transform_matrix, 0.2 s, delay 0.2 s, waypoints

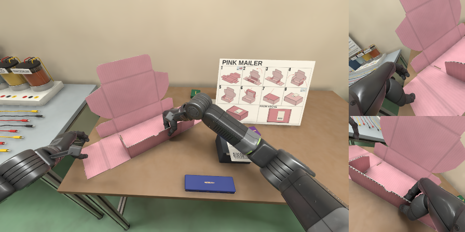R 515 30 46, -10 18 -98, 80 60 2, 0, tips 18 27 123, 21 39 121, 5 38 120, -10 43 56, -22 42 51. L 414 344 62, 33 -11 -94, -91 -30 -28, 47, tips 15 -16 125, 23 -78 125, 6 -78 126, -10 -40 66, -21 -39 60. Base. Head 0 42. Camera 84 1 543, 72 0 -69, 0 -100 0
right matrix: -0.590 0.800 -0.104 0.515 0.780 0.599 0.180 0.030 0.207 0.025 -0.978 0.046; gripper: 0.000; thumb: 0.018 0.027 0.123; index: 0.021 0.039 0.121; middle: 0.005 0.038 0.120; ring: -0.010 0.043 0.056; little: -0.022 0.042 0.051
left matrix: 0.249 -0.912 0.325 0.414 -0.948 -0.298 -0.112 0.344 0.199 -0.281 -0.939 0.062; gripper: 0.047; thumb: 0.015 -0.016 0.125; index: 0.023 -0.078 0.125; middle: 0.006 -0.078 0.126; ring: -0.010 -0.040 0.066; little: -0.021 -0.039 0.060
base: 0.000 0.000 0.000
head: -0.001 0.734

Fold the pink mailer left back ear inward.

right matrix: -0.576 0.811 -0.100 0.514 0.794 0.584 0.169 0.030 0.196 0.018 -0.980 0.030; thumb: 0.019 0.064 0.108; index: 0.017 0.029 0.115; middle: 0.004 0.029 0.114
left matrix: 0.250 -0.913 0.323 0.443 -0.948 -0.299 -0.111 0.354 0.198 -0.279 -0.940 0.052; index: 0.023 -0.079 0.125; ring: -0.010 -0.040 0.065; little: -0.022 -0.039 0.060
